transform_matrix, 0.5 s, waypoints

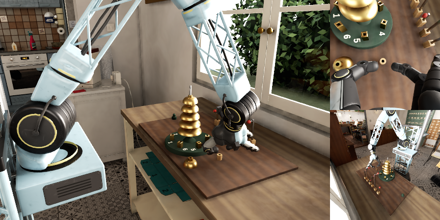R 636 -50 61, 26 52 -82, 95 -30 11, 31, tips 0 -28 157, 30 125 157, 0 26 160, -30 122 159. Base. Camera 41 -703 529, 45 83 -33, 88 -48 -2
matrix: 0.191 0.948 0.256 0.636 0.800 -0.301 0.519 -0.050 0.568 0.106 -0.816 0.061; gripper: 0.031; thumb: 0.000 -0.028 0.157; index: 0.030 0.125 0.157; middle: 0.000 0.026 0.160; ring: -0.030 0.122 0.159
base: 0.000 0.000 0.000

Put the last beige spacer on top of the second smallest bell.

matrix: 0.192 0.947 0.256 0.641 0.800 -0.302 0.518 -0.035 0.568 0.105 -0.816 0.023; thumb: 0.000 -0.026 0.157; middle: 0.000 0.024 0.160; ring: -0.030 0.126 0.156
